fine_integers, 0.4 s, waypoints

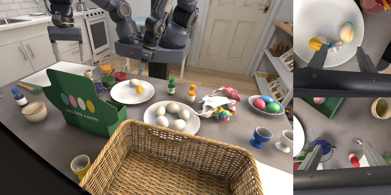R 553 -169 220, 17 0 -98, 63 -77 11, 80. L 344 57 113, 9 -29 -95, -95 -31 0, 57. Base. Camera 988 353 454, -75 -31 -59, -38 93 -1
55287,-16915,21971,28861,10441,2513,8017,34446,5726,11304,23820,-17209,3666,5710,0,0,0

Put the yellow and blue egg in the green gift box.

54700,-18489,22993,28364,11602,2471,8017,34008,3282,9577,23408,-17699,3579,5710,9,-4,0
